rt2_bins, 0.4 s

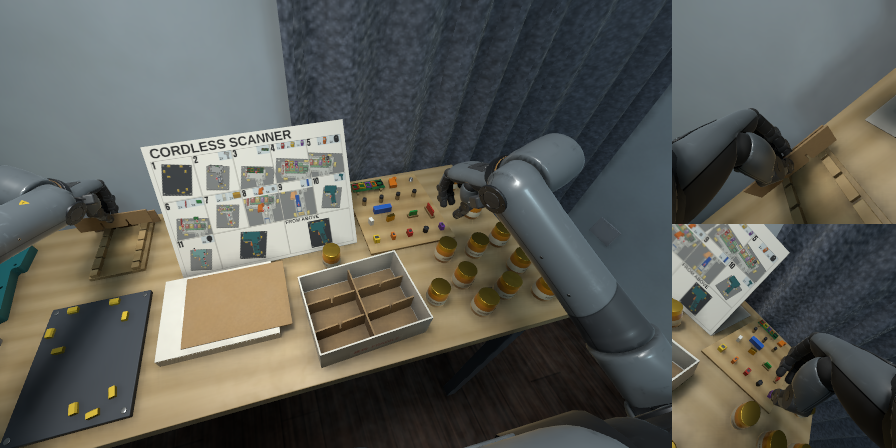R 515 -358 165, 8 -6 -100, 99 14 7, 18, tips 17 30 123, 25 64 124, 6 64 125, -13 40 67. L 736 396 90, 9 1 -100, -100 3 -9, 0, tips 17 -39 122, 24 -54 124, 6 -53 124, -13 -40 62. Base. Camera 127 -18 610, 66 -15 -74, -22 -97 0

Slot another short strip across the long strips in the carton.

0 128 128 128 128 128 128 206 128 128 128 128 128 128 128 128 128 128 128 128 81 114 152 129 129 101 255 128 128 128 128 128 128 128 128 128 128 128 126 128 128 128
